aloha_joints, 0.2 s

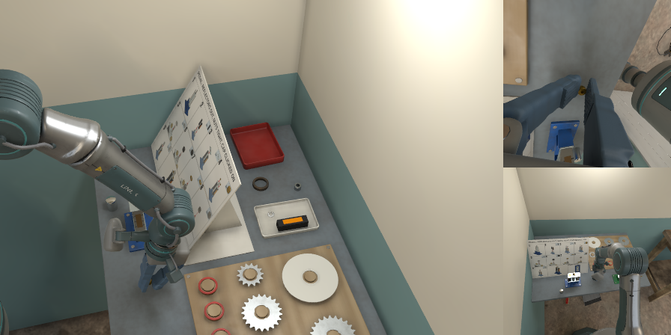R joints -19 45 101 -1 52 -93, 489 151 40, -29 -11 -95, -88 -36 31, 12. Torso joints 244. Base. Camera 766 -480 1145, -6 68 -73, 99 13 4
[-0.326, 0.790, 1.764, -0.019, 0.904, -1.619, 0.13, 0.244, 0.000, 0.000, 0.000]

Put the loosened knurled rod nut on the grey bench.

[-0.314, 0.823, 1.762, -0.032, 0.866, -1.628, 0.10, 0.244, 0.000, 0.000, 0.000]
